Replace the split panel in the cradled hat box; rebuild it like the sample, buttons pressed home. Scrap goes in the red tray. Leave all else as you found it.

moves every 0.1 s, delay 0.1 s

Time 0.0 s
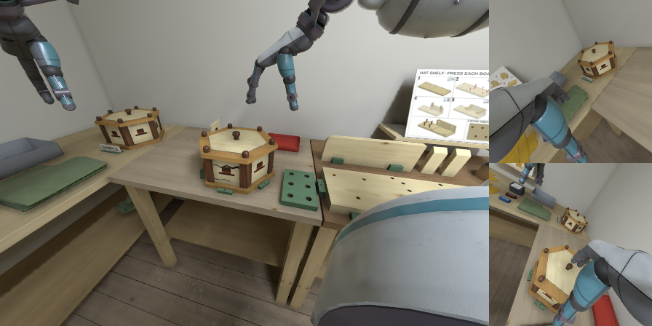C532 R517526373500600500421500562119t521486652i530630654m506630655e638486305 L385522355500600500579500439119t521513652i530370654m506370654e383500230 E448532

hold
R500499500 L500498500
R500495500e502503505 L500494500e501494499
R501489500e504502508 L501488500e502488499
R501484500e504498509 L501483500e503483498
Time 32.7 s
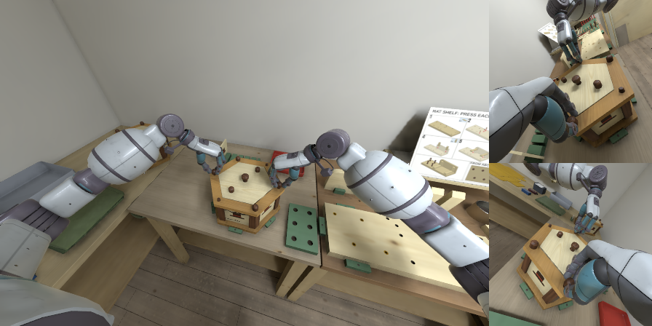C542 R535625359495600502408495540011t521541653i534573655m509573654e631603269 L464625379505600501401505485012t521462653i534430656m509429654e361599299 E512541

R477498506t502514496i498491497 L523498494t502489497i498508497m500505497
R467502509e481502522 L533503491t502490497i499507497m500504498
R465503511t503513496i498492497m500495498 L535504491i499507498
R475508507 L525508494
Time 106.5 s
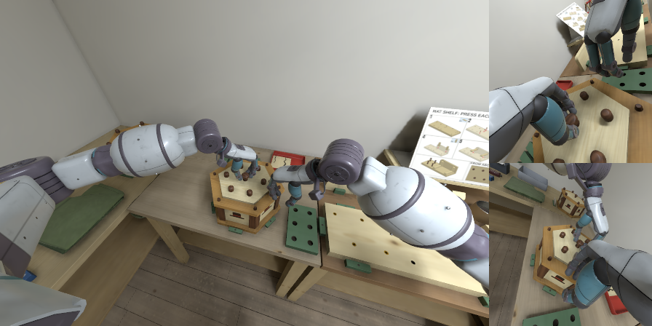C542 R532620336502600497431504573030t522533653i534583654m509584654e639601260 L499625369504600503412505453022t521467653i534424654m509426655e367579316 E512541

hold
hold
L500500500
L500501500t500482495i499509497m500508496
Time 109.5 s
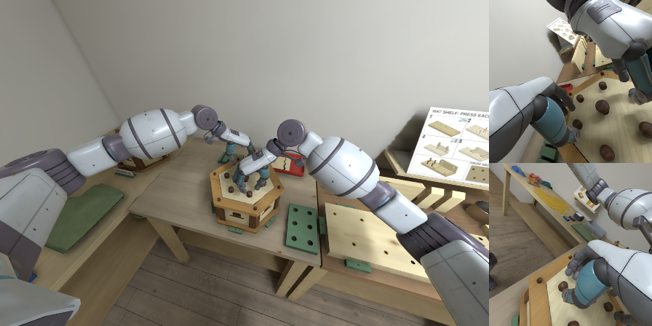C542 R504622350495600500401495490030t522533653i534583654m509584654e613603289 L494622389505600501403505476040t522472653i534412655m509412655e372576322 E512541

R498518500i500496500 L500518500i500505500
R499514501i500496500m500496500 L499515501t500495500i500506500m500506500
R499508500t500503500i500496500m500496500 L499509500t500496500i500506500m500506500
Ri500496500m500496500 Lt500496500i500506500m500506500
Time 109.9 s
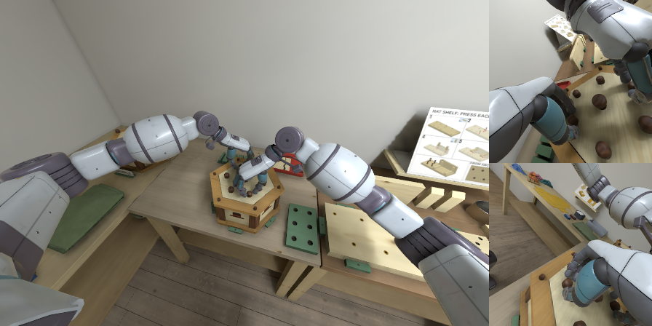C542 R503628350495600500401495490021t522537653i534578654m509578654e613605287 L494628389505600501403505476027t522466653i534419655m509419655e372579321 E512541

Rt500503500i500495500m500496500 Lt499496500i500506500m500506500
Rt500498500i500501500m500496500 Lt500495500i500506500m500506500
Ri500501500m500496500 Lt500495500i500506500m500506500
Rm500496500 Lt501494500i500506500m500506500
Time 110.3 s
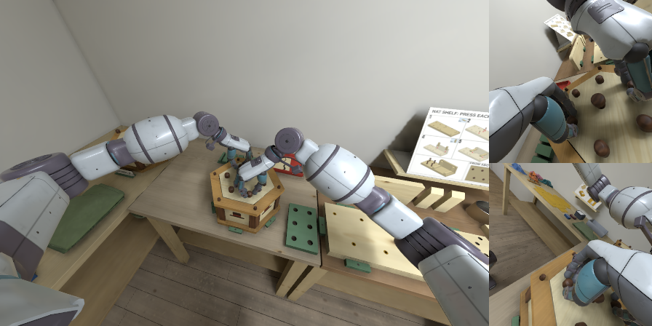C542 R503628350495600500401495490018t521536653i534577655m509573654e613605287 L494628389504600501403504476017t521464654i534426655m509427655e373579321 E512541

Rm500496500 Lt501498499i500502499m500501499
Rm500495500 Lt501493498i499502499m500502498
Ri500499500m500501500 Lt501489497i499503498m500503497
R501499499t500504499i500498499m500500499 Lt501487497i499505498m500505498
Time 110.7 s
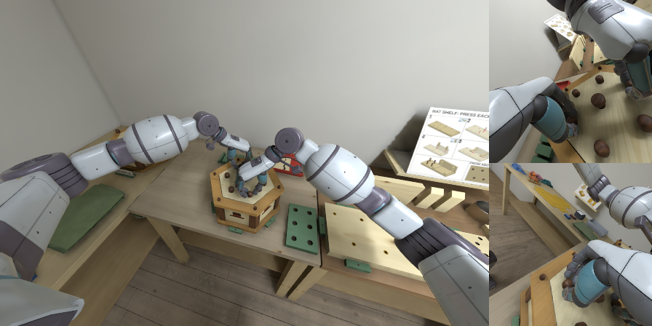C542 R503627350495600500401495490018t522535653i534577655m509570655e613605287 L494628389504600501403504476015t521463653i534428655m509428654e373579321 E512541

R503490493t500506499i500497499m500500499
R506482484m500498499 L501499502
R510486473t500503500 L499491508
R513496465t500504499m500497499 L497483517m499505498
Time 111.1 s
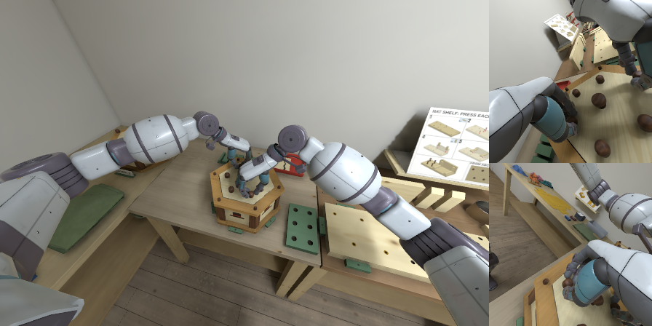C542 R506622343495600500401495490015t522538653i534575654m509571654e617604284 L494627390505600501403505476014t521462653i534428654m509428654e373578321 E512541

R510502471t500505499i499497499 L493485529e508492509
R505504483t500506499 L492495536e512495511
R502506494t500507498i499496499m499497498 L493503531
R500504500 L495506519
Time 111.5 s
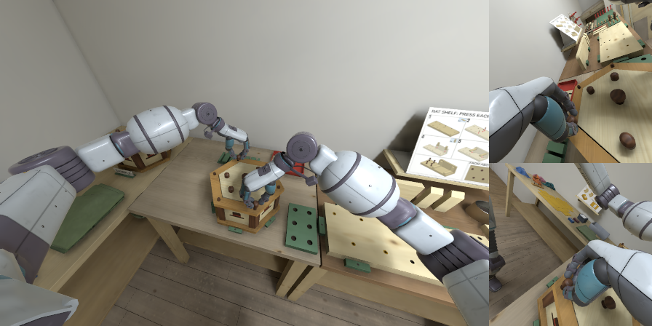C542 R508624335495600500401495490014t522538653i534575654m509570654e622606279 L491624403505600501403505476013t521461653i534428654m509428654e377576326 E512541

Rt501508498i499495499m500496499 L498504507
L499502501
L500501499
Rt500508498i499494498
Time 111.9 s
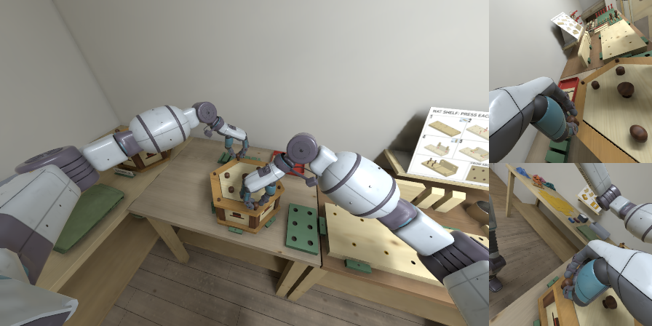C542 R508624335495600500401495490013t522539653i534575654m509569654e622606279 L490624404505600501403505476013t521461653i534428654m509428654e378577326 E512541

Rm500497499
Rt500509498
R500501500m499496499 L500501500
R500501500t501509498 L502502499
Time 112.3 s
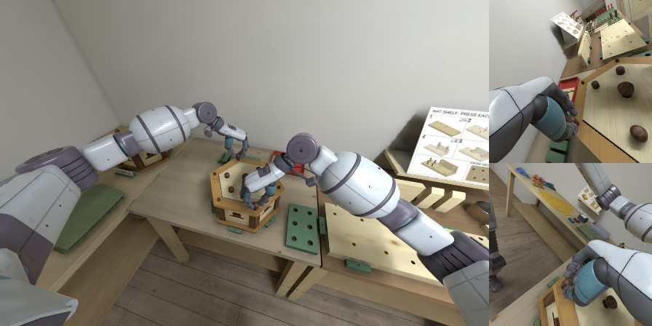C542 R508624335495600500401495490013t522539653i534575654m509569654e622606278 L490625404505600501403505476013t521461653i534428654m509428654e378577326 E512541

R500502500 L504505499
R500505501 L503507500
R500508501 L501509501
R500509500 L500510500
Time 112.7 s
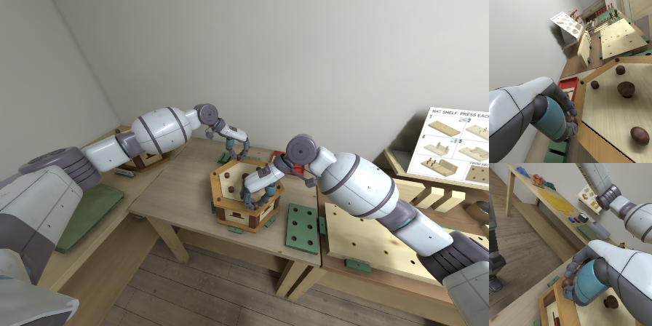C542 R508626335495600500401495490012t522539653i534575654m508568654e621606278 L491627404505600501403505476011t521460653i534428654m509429654e379578326 E512541

R500508500 L500509500
hold
R501502500
hold
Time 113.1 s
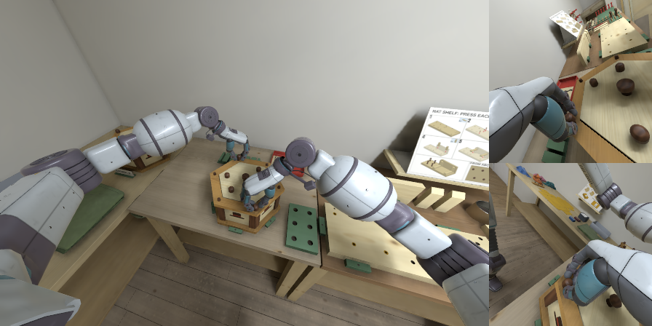C542 R508628335495600500401495490012t522539653i534575654m508568654e622607278 L491629404505600501403505476011t521460653i534428654m509429654e379579326 E512541

hold
R500500500t500507499i499495499m500498499 Lt500493498i499504499m500503499
Rt500502500i500498500m500499500 L500502501t500498500i500501500m500501500
Rt500500499i500501500m500501500 Lt500501500i500500499m500499500
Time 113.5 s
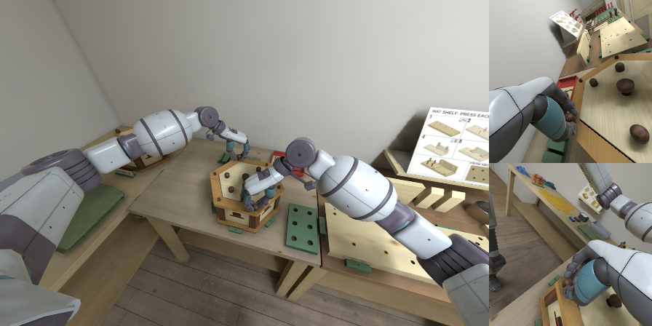C542 R508628335495600500401495490013t521538653i534575655m508568654e622607277 L491629404504600501403505476012t521460653i534427655m509428654e379579326 E512541

Rt500500499 Li500500499
Rt500499500i500501500m500501500 Lt500501500i500499500
R500499500i500501500m500501500 L499501500t500502500m500499499
Rt500497500i500503500m500504500 Lt500504500i500497500m500497500
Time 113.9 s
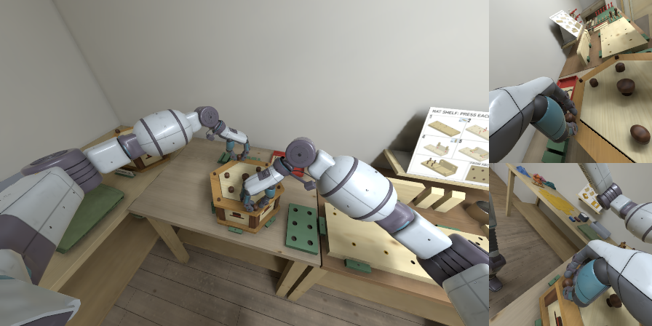C542 R508628335495600500401495490016t521537653i534577655m508570654e622607277 L491629404504600501403505476014t521461653i535425655m509427654e379579326 E512541

R500498501t500494500i500507500m500510500 L500499500t500509500i500492500m500490500
R500490500m500515500 L500490500t500511501i499489500m500488500
R498482500t500497500i500503500m501511500 L502481501t500510501i499494500m500493500
R488483498t500501500m501504500 L511481504t500502500
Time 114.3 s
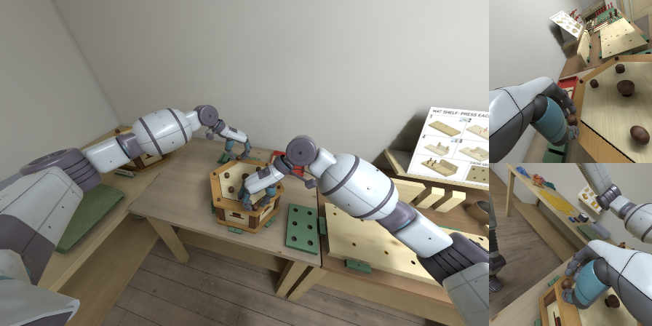C542 R508624335495600500401495490031t521532653i534583655m508583654e621606279 L491625404505600501403505476035t521471653i534416655m509415654e379577326 E512541

R479492496 L519491505t500497500m500501500
R484504497 L516504504
R494511500 L506511503t500497500
R499515500 L501516501e500503499
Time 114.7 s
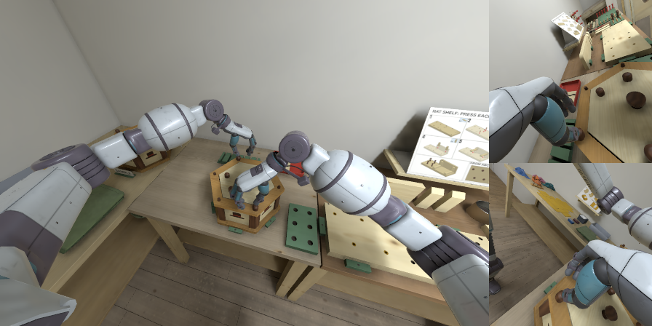C542 R502623334495600500401495490030t521533653i534583655m509583654e618606282 L497624406504600501403504476035t521472654i534416654m509416654e384578329 E512541

R500516499 L501517500t501494499
R500517500t501500501 L501517501t501492499
R500515502e502505496 L502515502
R500506504t505500501 L502505503t504491500
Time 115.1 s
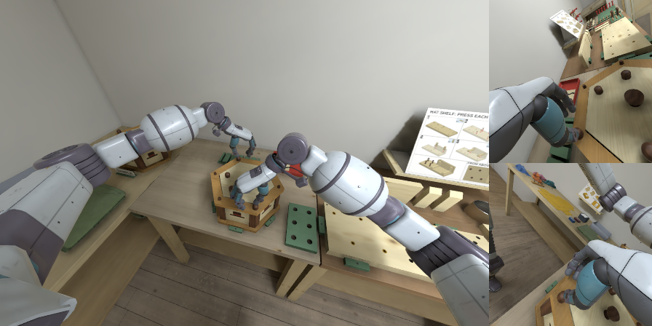C541 R503624336497600501401497490030t518533652i534583655m509583654e618606285 L497625408503600502403503475035t518472653i534416654m509416654e384577332 E512541

R501496506498501502500t506500501 L502495502t505491500
R507489514499505503500t506500501 L498489495500501497500t505490499
R514485525500511502500 L492485483501502497500t504490499
R523488538501520501500t499500500 L482487467501503498500t502495499
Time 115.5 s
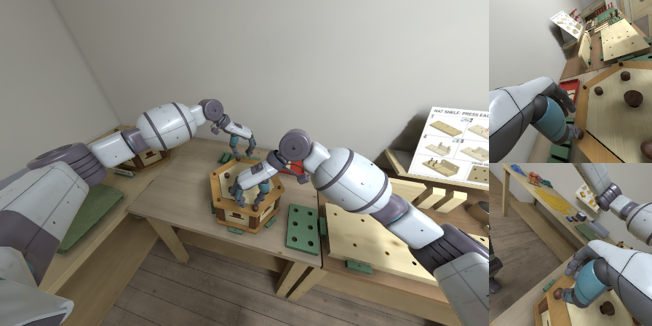C542 R505620338496600499400496498030t524533653i534583655m509583654e619603282 L495621402504600501403504477026t523463653i534416654m509416654e380576326 E512541

R528495547501525501500 L475494455500504499500t499503500e463494473
R528499550500526501500t498500500 L471500452499504499500t498505500e460493470
R525501546500523500500 L472501455499504499500
R518504533500516500500 L476502462499504500500
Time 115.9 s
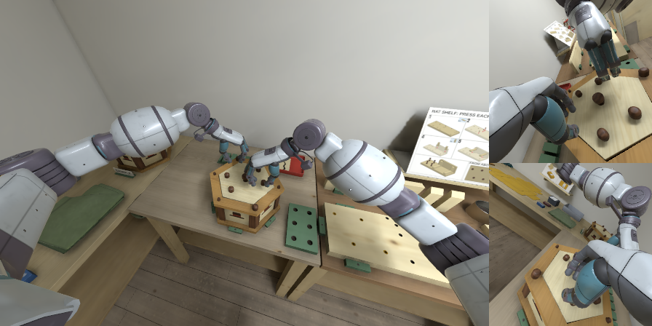C542 R517618359495600501405495532030t522533653i534583655m509583654e623601281 L484619384505600502402505482029t522466653i534416654m509416654e364573316 E512541

R511505519501509500500 L482501470499503500500
R505506507501504500500 L489503480
R502506501 L494506489
R500504500 L498506496
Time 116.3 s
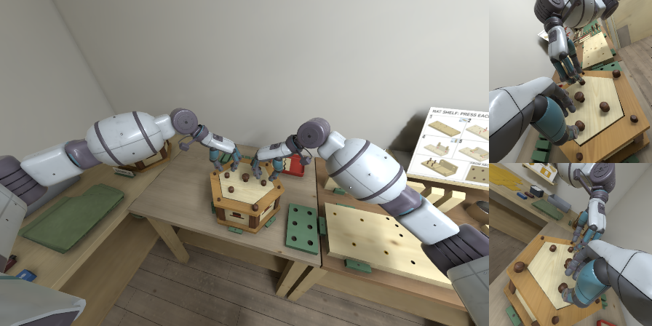C542 R520620364495600502409495540030t522533653i534583655m509583654e623602281 L478620375505600502401506485030t522467653i534416654m509416654e357572309 E512541

L500505500
hold
L500502500
hold
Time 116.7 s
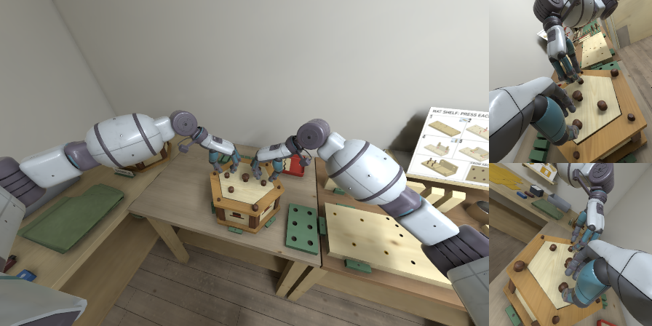C542 R519620364495600502409495540030t522533653i534583655m509583654e623602280 L478621375505600501401505485030t522467653i534416654m509416654e357573309 E512541

hold
R500508501t499502500i500498500m500499500 L500508500i500501500m500501500
R500516501t499505500i500495500m500496500 L500515500t500496500i500504500m500504500
R500519501t500505500 L499518500i500504500
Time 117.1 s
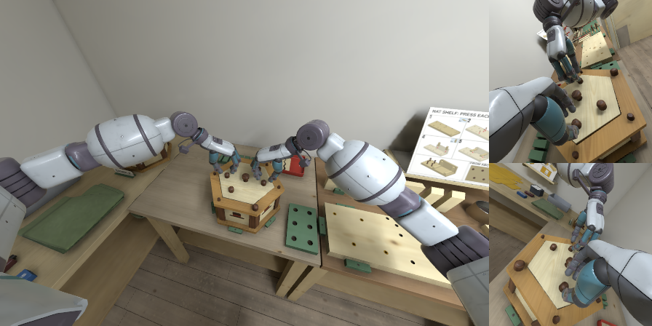C542 R519623364495600502408495540026t521535653i534581655m509582654e623603280 L478624375505600501401505485028t522466653i534418654m509418654e357574309 E512541

R500515501t500505500i500495500m500496500 L499514501i500504500m500504500
R500509500t500505500i500495500m500496500 L500508500t500497500i500505500m500504500
Rt500505500i500495500m500496500 Lm500504500
R500500500t500500499i500499500m500496501 L500500500t500498500i500505500m500504500
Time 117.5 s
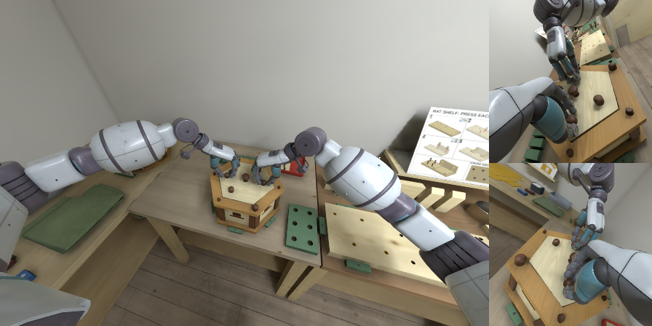C542 R519627364495600502408495540016t521540654i534576655m509577654e623605278 L478628374505600501401505485018t522462653i534424655m509423654e357575308 E512541

Rt500500499m500499500 Lt500497500i500505500m500504500
Rt501506498i499497499 Lt500502500i500505500m500505500
Rt501510498i499495499m500498498 Lt500499500i500501500m500500499
Lt500494499i499501499m500501499
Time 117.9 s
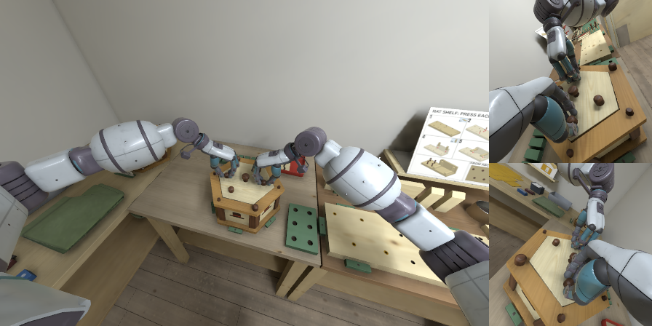C542 R519627364495600502409495540015t521541653i534575655m509576654e622605278 L478628375505600501401505485016t522463653i534427655m509426655e357575308 E512541

Lt501488497i499502498m500502498
Ri499495498 Li499503498
R501499500 L499499500i499506498m500505498
R508490498 L493490502
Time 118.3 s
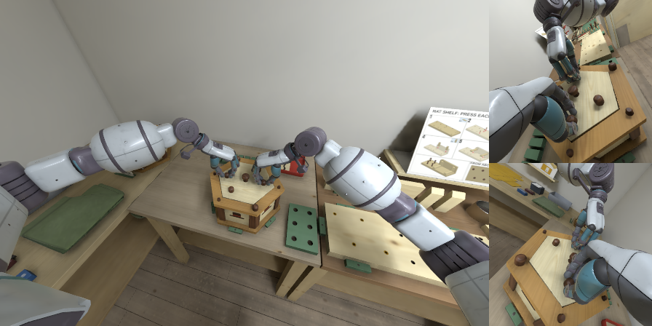C542 R519627364495600502408495540014t521541653i534575655m509576654e623605278 L478628375505600501401505485014t522460653i534426654m509425654e357575308 E512541

R517482495 L484482505e493488496
R529486491 L473485508500501500500e489486491
R536497488t501508498i499495499m499497499 L466496509
R530503491t501509498i499494499m499496499 L472504507
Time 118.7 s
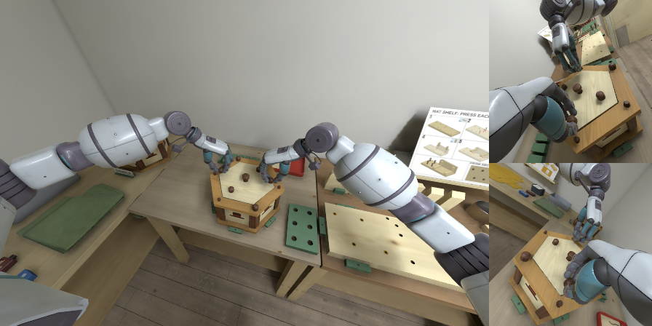C542 R530623361495600502409494540014t521541653i534575655m509576654e630602273 L468623378505600501401505486014t522460653i534427654m509426654e353571305 E512541

R517504496t501510498 L484505505
R507505499i499493498 L494504503
R502505501500500499500 L499504502
Rt502510497
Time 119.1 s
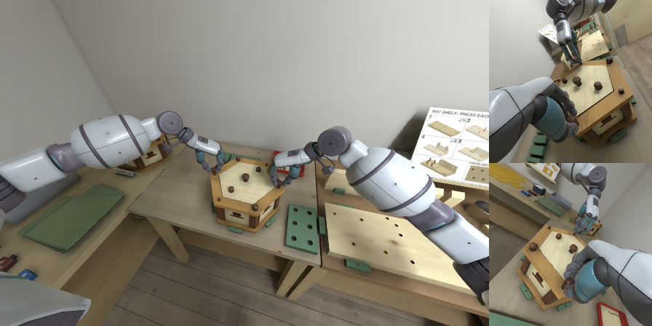C542 R535624360495600502409495540013t521542653i534575655m508575654e633601269 L464625379505600501401505486014t522460653i534427654m509426654e352571303 E512541

hold
hold
hold
R500502499 L500501500
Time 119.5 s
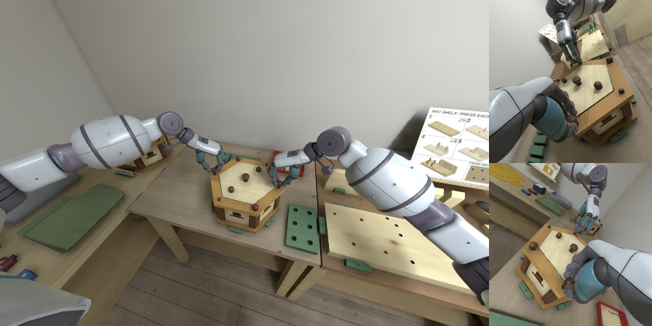C542 R535624360496600502409495540013t521542653i534575655m508575654e632601269 L464625379505600501401505486014t522460653i534427654m509426654e352571304 E512541

R500503498 L500503499
R500506499 L500506499
R500507500 L500507499
R500508500 L500508500
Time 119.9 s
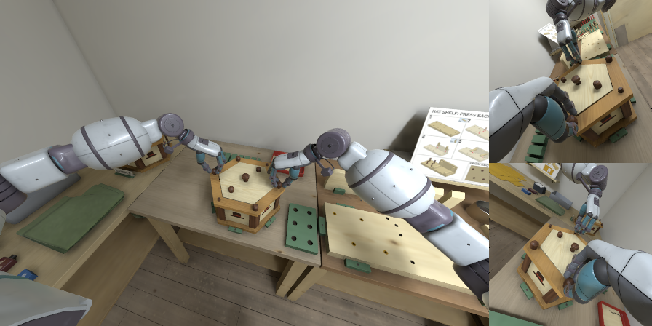C542 R535627359496600502408495540013t521542653i534575655m508575654e632602268 L464627379505600501401505486014t522460653i534427654m509426654e352572303 E512541

R500507500 L500508500
R500505500
hold
hold
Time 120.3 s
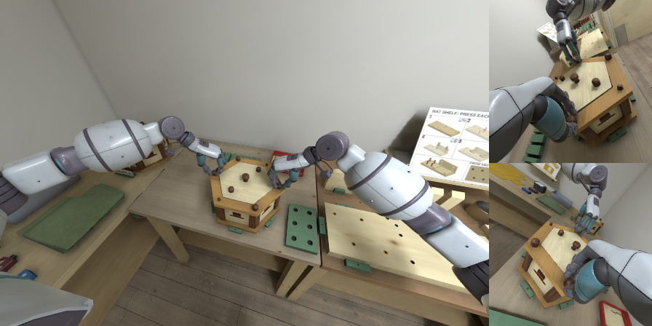C542 R535628360496600502408495540013t521542653i534575655m508575654e632603268 L464629379505600501401505486014t522460653i534427654m509426654e352572303 E512541

hold
Rt501505499i499496499m500498499 Lt500495499i500502500m500502500
Rt500499500i500499500m500499500 Lt501500500i500500501m500501500
R499500500i500501500m500501500 L500499500t500501500i500499500m500499500
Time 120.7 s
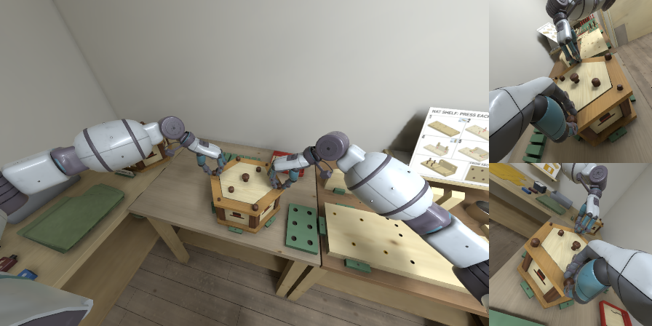C542 R535628360496600502409495540014t520541653i534575655m508575654e632603268 L464629379505600501401505486015t522461653i534426655m509425654e352572303 E512541

Ri500501500 Lt500501500
Rt501500500i500502500m500502500 Lt500501500i500499499m500499500
Rt500499500m500502500 Lt500501500i500498500m500498500
Rt500495500i500505500m500506500 Lt500505500i500494500m500494500
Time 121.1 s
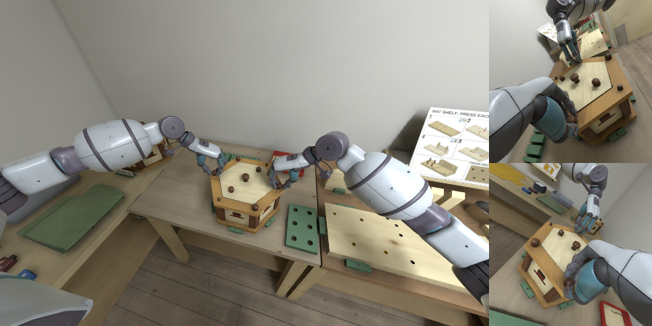C542 R535628359496600502408495540017t520539653i535577655m508577654e632603268 L464628379505600501401505486018t522463653i534425654m509424654e352572303 E512541

R500498500t501492499i499507499m500508500 L500498500t500506500i500493500m500493500
R500489500m500505500 L500490500t500504500
R498481501t501497500 L502481501t500501500i500497500
R489482505i500501500 L512482502
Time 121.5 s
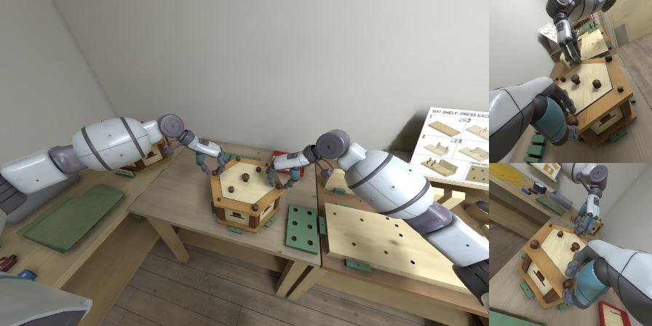C542 R535624360496600502409495540031t521532653i534583654m508583654e632601269 L464624379505600501401505485030t521468653i534418654m509417654e352571303 E512541

R480491509m501500500 L522492504
R483504508t500501500 L517504504
R493512505e497503503 L507512503e504502505
R500515501 L500515500
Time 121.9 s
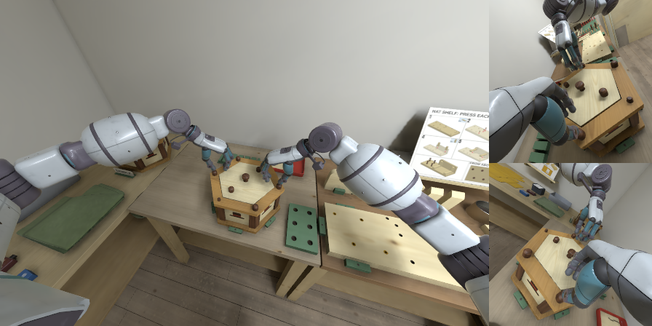C542 R529623362496600502409495540031t522532653i534584654m509583654e629601274 L470624380505600501401505486030t522468653i534417654m509417654e356572307 E512541

R501516499 L500516498
R500517500 L500517500
R500515503 L500515503t503501501
R500506504 L500505503t505501502
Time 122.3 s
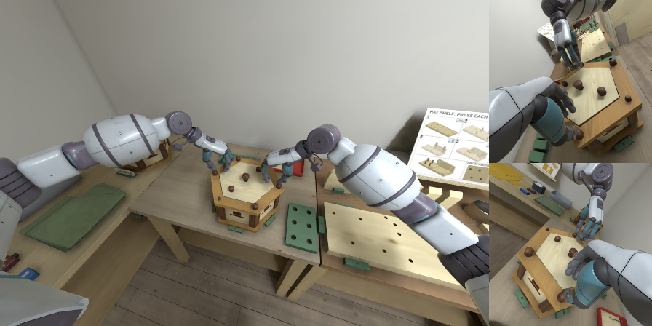C541 R529624364497600502408497540029t519534652i534584654m509583654e628601277 L470624382503600502401504485029t518466652i534417654m509417654e356572310 E512541

R499495505500501502500t504498502 L501495501t505502502
R494489512501506502500t504498502 L506489493500502498500t505502502
R489485519501513502500t503499501 L512485480500504498500t505502501
R481487529501522501500t500500499 L519487463500506499500t500500499
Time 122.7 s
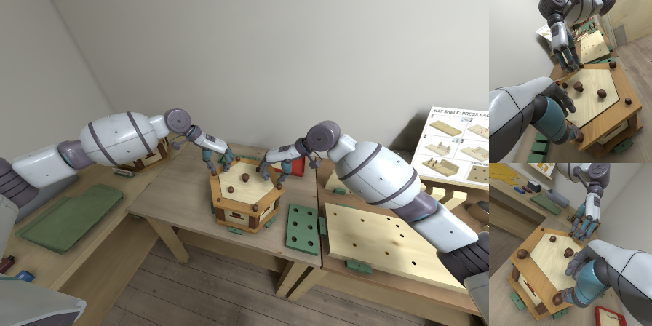C542 R527620365496600502413496548031t523532654i534584654m509583654e627600276 L472620375504600500401504488031t523468654i534417654m509417654e355571306 E512541

R476494537501528501500t499500499 L524495453500508499500t498499499
R475500538501527501500 L523500455500509499500e500500499
R480502534501523500500t499500500 L519501465500508499500
R487504523501515500500 L513503477
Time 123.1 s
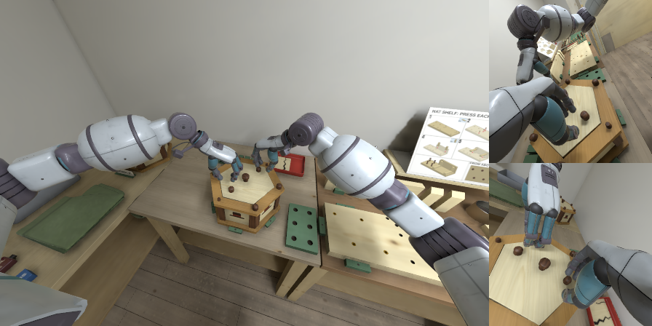C542 R518619381497600503436495577031t522532653i534584654m509583654e616602287 L482619358505600501400505500030t522467653i534417654m509417654e355571307 E512541

R493505512501509500500 L508506487499502500500
R498506504 L504505494
R499504501 L502504497
R500504500
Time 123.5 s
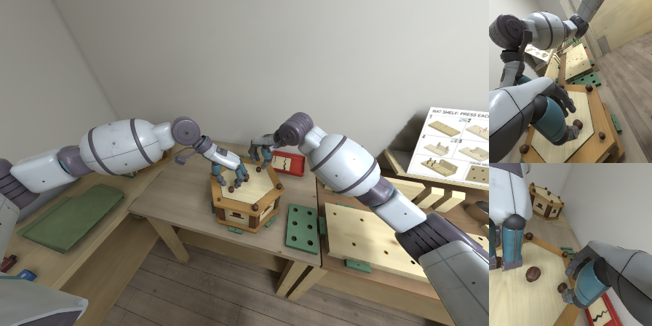C542 R516620385497600504442495582031t522532653i534584654m509583654e613603289 L484620355505600500400505502030t521467653i534417654m509417654e355572307 E512541

hold
hold
hold
hold
hold
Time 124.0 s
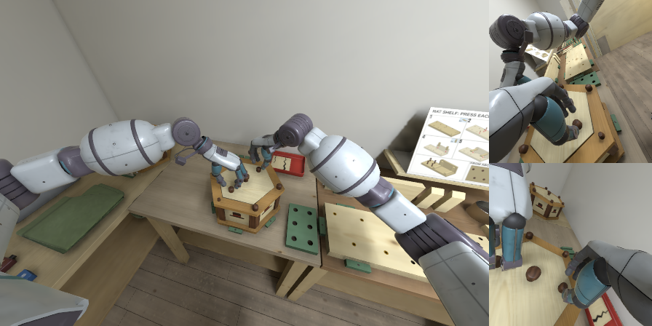C542 R516621385497600504442495581031t522532653i534584654m509583654e613603289 L484621355505600500400505502030t521467653i534417654m509417654e355573307 E512541

hold
hold
R500501500
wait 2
R500508500t500503500i500497500m500497500 L500508501500501500500t500497500i500503500m500503500
R500516500t500504500i500496500m500496500 L500515501t500496500i500504500m500504500
R500519500t500504500i500496500m500496500 L500518501t500496500i500504500m500504500
R500515501t500504500i500496500m500496500 L500514501t500496500i500504500m500505500
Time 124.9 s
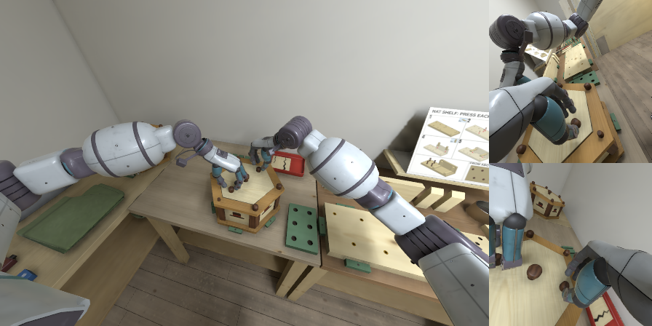C542 R516625385497600504442495581025t522535653i534581654m509580654e613605287 L484625355505600500400505503024t522464653i534420654m509420654e356574307 E512541

R500509500t500503500i500496500m500496500 L500509500t500496500i500504500m500504500
Rt499503500i500496500m500496500 Lt500496500i500504500m500505500
Rt500504500i500495500m500496500 Lt500496500i500505500m500505500
Rt500499500i500501500m500496500 Lt499500500i499500500m501500500
